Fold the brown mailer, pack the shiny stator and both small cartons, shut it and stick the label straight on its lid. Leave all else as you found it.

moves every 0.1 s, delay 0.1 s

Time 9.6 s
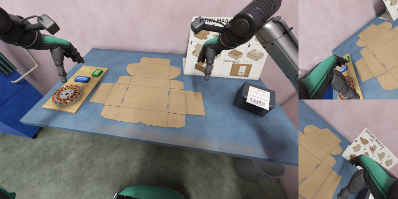C549 R551565347500600501509499600096t515488623i521606624m504606625r487607622l472604602e601560270 L430561341500600501490501400096t515512623i521394624m504394625r487393622l472396602e385563262 E506541

hold
R500496499 L500496499
R500487499e493497499 L500488499e499488498
R500478499501500500500e488491498 L500479499501500500500e499477496
R499473499e488485497 L499473499e500472496
R500475498e488484498 L500475498e501474498
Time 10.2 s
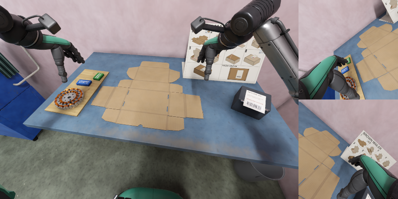C548 R552564349500600501509499600096t515488623i521606624m504606625r487607622l472604602e599564272 L430560343500600502490502400096t515512623i521394624m504394625r487393622l472396602e385564264 E506541

R500478500e490484497 L500477500e501476498
R500482501e490485497 L500481501e501477497
R500488501e491488495 L501487501499500500500e501480495
R500495501499500500500e491495496 Le500487496
Re494501499 L500500500
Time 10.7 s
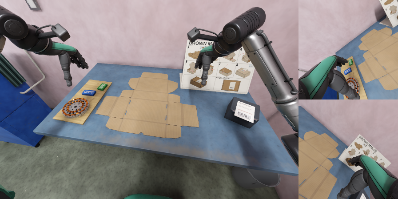C545 R552567354500600501509499600096t515488623i521606624m504606625r487607622l472604602e594569275 L431562348500600501490501400096t515512623i521394624m504394625r487393622l472396602e386564268 E506541

hold
hold
L500498501
hold
B499506498
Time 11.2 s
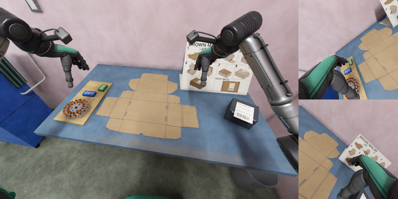C545 R552568354500600500509500600096t515488623i521606624m504606625r487607622l472604602e592570275 L431563348500600501490501400096t515512623i521394624m504394625r487393622l472396602e386563267 E506541

B498517494
B497528489
B496536486
B496539485
B496535486
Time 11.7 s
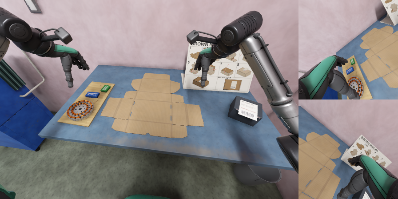C545 R552568354500600500509500600096t515488623i521606624m504606625r487607622l472604602e594570275 L431563348500600501490501400096t515512623i521394624m504394625r487393622l472396602e388563267 E506541

B497526489
B499514494
hold
hold
hold
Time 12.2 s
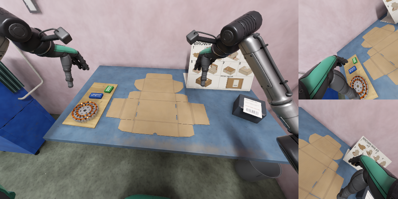C545 R552568354500600500509500600096t515488623i521606624m504606625r487607622l472604602e592570275 L431563348500600501490501400096t515512623i521394624m504394625r487393622l472396602e386563267 E506541

hold
hold
hold
hold
hold
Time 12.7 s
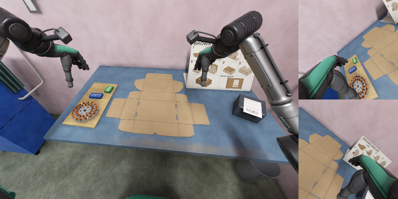C545 R552568354500600500509500600096t515488623i521606624m504606625r487607622l472604602e593570275 L431563348500600501490501400096t515512623i521394624m504394625r487393622l472396602e386563267 E506541

hold
hold
E495510
E486529
E478546
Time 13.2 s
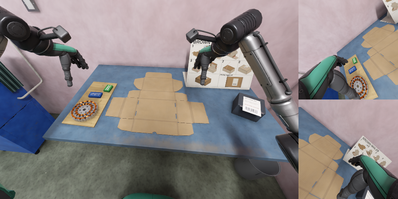C546 R551568355500600500508500600096t515488623i521606624m504606625r487607622l472604602e592569276 L429563348500600501491501400096t515512623i521394624m504394625r487393622l472396602e386563266 E505542

E478545
hold
hold
hold
hold
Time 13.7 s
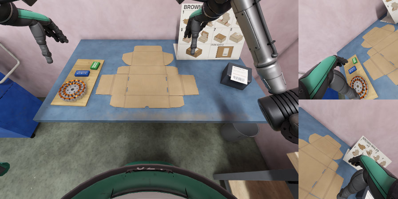C556 R540564361500600500500500600096t515488623i521606624m504606625r487607622l472604602e588566286 L419559343500600501500501400096t515512623i521394624m504394625r488393622l472396602e383560259 E500552

hold
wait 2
R507524508498500500500t500505501i500495501m500495500r500495500l500497502 L508520514499500500500t500495501i500505501m500505500r500505500l500503502
R514547517497500500500t500510501i500490501m500489500r500489500l500492504 L515541528497500500500t500490501i500510501m500511500r500511500l500508504
R518558522496500500500t500511501i500488501m500488500r500488500l500491504 L519551534496500500500t500489501i500512501m500512500r500512500l500509505
R518558522496500500500t500513500i500488500m500488500r500488500l501492504 L520550534497500501500t500487500i500512500m500512500r500512500l501508504
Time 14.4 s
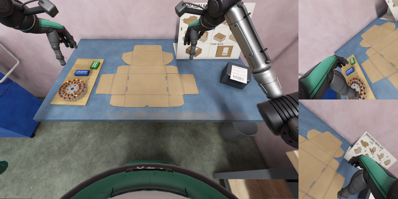C556 R544577366500600497500503600088t515495624i521598626m504599625r488599622l472599605e589569284 L423571351501600498500498400088t515505624i521402626m504401625r488401622l472401605e386563262 E500552

R518558520496500500500t500512500i500489500m500488500r500488500l501494503 L519550533497500501500t500488500i500511500m500512500r500512500l501507503
R517557519496500500500t500512500i500489500m500488500r500488500l500491503 L519549533497500500500t500488500i500511500m500512500r500512500l501509502
R517556520497500500500t500505500i500498500m500499500r500494500l500492502 L519549533498500500500t500494500i500502500m500502500r500506500l500508502
R516553519497501499500t501518499i500492500m500496500r500495500l500492500 L519549533498500500500t501482499i500508500m500504500r500505500l500507500
R510534511t500503500i500497500m500496500l500501499 L519550533498500501500t500497500i500503500m500504500l499503500
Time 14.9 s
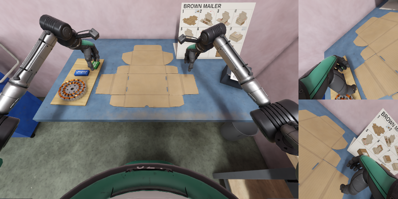C556 R553608377500599489500511599060t515510624i521584626m504586625r488583622l473584611e586574281 L433597369501600491500491400059t515489624i521416626m504415625r488416622l473414609e400571273 E500552

R504512504500500500500t500511499i500493499m500494499l499499498 L517546531498500501500t500489499i500507499l500502500
R500501500t499495500i500500499m500497500 L511528518t499506500i500500499
Ri500501500 L504509506i500499500l500501500
L500501500
hold
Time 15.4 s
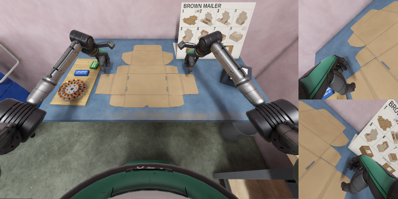C556 R554613379500599488500512599050t515515624i521580625m504580625r488581622l472583609e584574282 L439613379500599487500487401051t515485624i521420625m504420625r488419622l473417609e412573281 E500552

R500502500 L500502500
R500514499 L500514499
R499526498 L500526498
R499524498 L500524498
R500515498 L500516499
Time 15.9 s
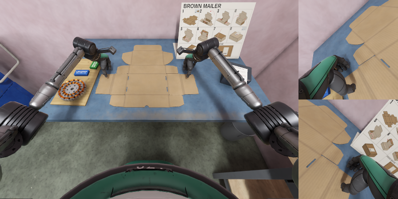C556 R554621379500599487500513599052t515514624i521581625m504580625r488581622l472583609e583576281 L439620379500599488500488401052t515487624i521419625m504420625r488419622l472417609e413575280 E500552

R500510499 L501511499
R500509499 L501509499
R501510498 L500508499
Rm500501500 L500508499
hold
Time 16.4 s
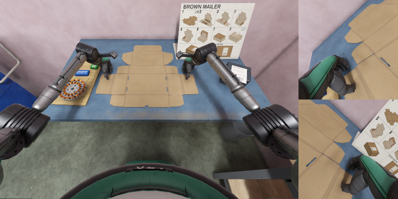C556 R554623380499599490500510599051t515514624i521580625m504580625r488581622l472583609e583578281 L439623380500599490500490401052t515487624i520420625m504420625r488419622l472417609e414576280 E500552

hold
R500506495 L500505495m500499500
R500503491 L500503491i501500501
R501503488 L500503488
R500503485 L500504486
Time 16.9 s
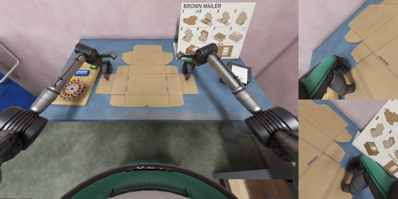C556 R554623377499599490500510599053t515514624i521584625m504581625r488581622l472583609e584578278 L439623377500599490500490401054t515487624i521416626m504419625r488419622l472417609e412577278 E500552

R500503480e512503489 L500504481i501505500
R500503476i501495500 L500504476i500506500
R500503474m500499500 L499504473m500501500
R500503473 L499504473i500505499
R501503473i500496500 L499504473
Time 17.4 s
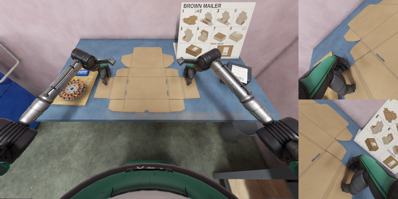C556 R554623366500599489500511599052t514514624i522581625m504581625r488581622l472583609e591580271 L439623366500600490500490400053t515487624i522418626m504419625r488419622l472417609e406580270 E500552

R501503474 L500504473e485499483
R500502474 L500503473
R500502475i499497500 L500503474i499502500
R500502483 L499503483
hold
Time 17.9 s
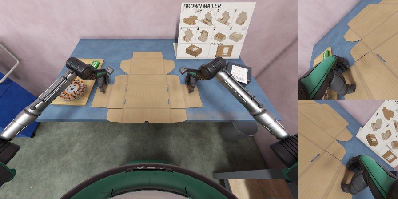C556 R554623354500599489500511599051t514514624i522580625m504580625r488581622l472583609e597582261 L439623354500599490500490401052t515487624i522421625m504420625r488419622l472417609e398580260 E500552

Ri499498501 Li499501501
Ri499499501 L500503499498500500500
R500501500 L500501499i500500501
R501491501 L499492500
R500480500501500500500t501498500i500503500m500502500r500501500l500502500 L501482502499502500500t500502500i500497500m500497500r500498500l500497500
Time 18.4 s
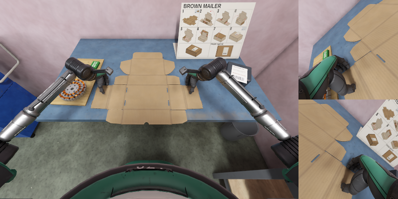C556 R554623353500599489500511599051t514514624i521578626m504580625r488581622l472583609e598582261 L439623353500599489500489401051t515487624i521421626m504420625r488419622l472417609e398580260 E500552

R493474487512498500500t501492500i501509499m500507500r500507500l500507500 L512480500502512499500t500508500i500491500m500492500r500492500l500492500
R484475471522496500500t500487500i501514499m500513500r500513500l501508500 L523486496503523498500t500513500i500485499m500487500r500487500l500488498
R479476463527496501500t500483500i500517499m500516500r500515500l501510498 L528488493504529498500t500517500i500483500m500484500r500485500l500487496
R476478461528496502500t500482499i500518499m500518500r500516500l501512495 L528489493505530498500t501517499i500483499m500482500r500484500l500488494
R470483460527496502500t500486499i500514499m500514500r500514500 L529491494505530498500t501513499i500488499m500486500r500490500l500490495
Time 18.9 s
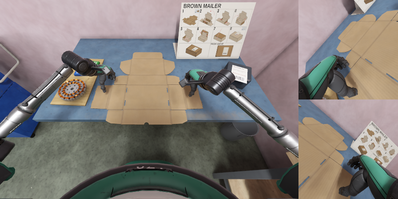C556 R548610342499598521496479598082t515499624i521595625m504595625r488595622l473593608e605581248 L449614352499600494466494406083t514502624i521404626m504405625r488404622l472403606e396577261 E500552

R465489459526497502500l499508496 L529493495504529498500i500493499r500492500
R461493457525498502500l499505497e484515451 L529496496502528498500
R458496456523499502500e476517452 L530499496501528498500
R455498457520500502500e468518455 L531502497501529498500
R453500458517501502500e464517462 L532505497500530499500
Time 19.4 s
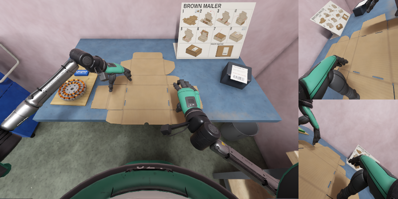C556 R528604321496578562494438578096t515488623i521604625m504606625r487607622l472602604e601587222 L465612349500600500422500438096t515512623i521396625m504394625r487394622l472396602e399577266 E500552

R451502461512502501500 L533505498500530500500
R451503465508503501500 L533505498500529500500
R467501478 L533505498500529499500
R487500492 L531506498500528499500
R498501499500500500500 L521512499500519500500
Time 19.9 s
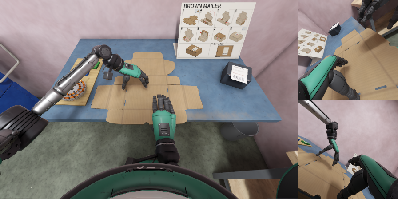C556 R507605306498567574498425567096t515488623i521604625m504606625r487607622l473601604e582595207 L481615348500600500401500483096t515512623i521396625m504394625r488394622l472395602e412577278 E500552

L508520500
L500520499
L499516499
L499515499
L500515500
